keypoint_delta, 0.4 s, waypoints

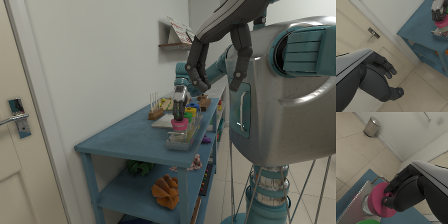R 38 245 743, -4 100 0, -37 -2 -93, 11, tips 15 29 124, 21 52 125, 4 57 126. L 87 47 318, 0 100 0, 86 0 -51, 34, tips 15 -22 124, 21 -71 125, 5 -72 126. Base. Camera 378, -2 28 96, 100 7 0

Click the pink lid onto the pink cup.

R499513500497500491505501511t501515497i499492497m500494498 L500500500496500502504500498t500500500i500500501m500500500 B500500500
